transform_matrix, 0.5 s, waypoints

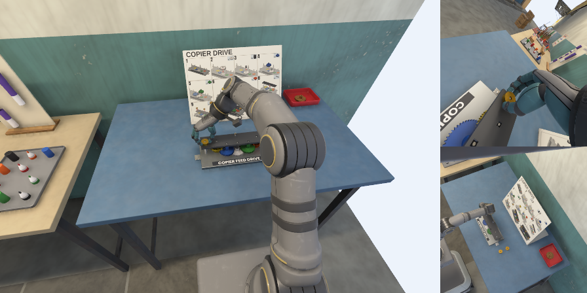R 516 119 76, 0 0 -100, -1 100 0, 19, tips 13 23 104, 20 54 105, 6 56 105. Base. Head -9 47. Camera 18 145 573, 68 -11 -73, -16 -99 0
matrix: -1.000 -0.005 -0.002 0.516 -0.005 1.000 0.000 0.119 0.002 0.000 -1.000 0.076; gripper: 0.019; thumb: 0.013 0.023 0.104; index: 0.020 0.054 0.105; middle: 0.006 0.056 0.105
base: 0.000 0.000 0.000
head: -0.161 0.814

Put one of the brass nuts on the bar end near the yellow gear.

matrix: -0.421 0.907 -0.007 0.517 0.907 0.421 0.002 0.122 0.004 -0.005 -1.000 0.077; gripper: 0.004; thumb: 0.013 0.040 0.099; index: 0.019 0.048 0.103; middle: 0.005 0.047 0.101
